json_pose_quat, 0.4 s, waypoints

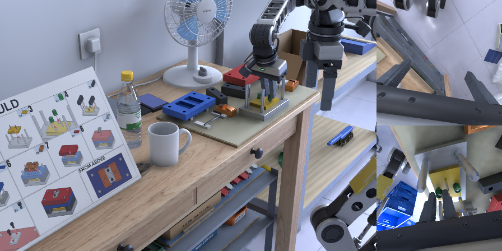R 341 -257 73, -21 -23 -95, 75 -66 0, 14. L 339 220 282, 0 0 -100, 0 100 0, 110. Base. Camera 668 1279 754, -5 -89 -46, -100 5 0
{"right": {"position": [0.341, -0.257, 0.073], "rotation": [0.063, 0.899, 0.409, -0.143], "gripper": 0.014}, "left": {"position": [0.339, 0.220, 0.282], "rotation": [0.001, 0.000, 1.000, 0.000], "gripper": 0.110}, "base": [0.000, 0.000, 0.000]}

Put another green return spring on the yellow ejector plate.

{"right": {"position": [0.341, -0.257, 0.068], "gripper": 0.000}}
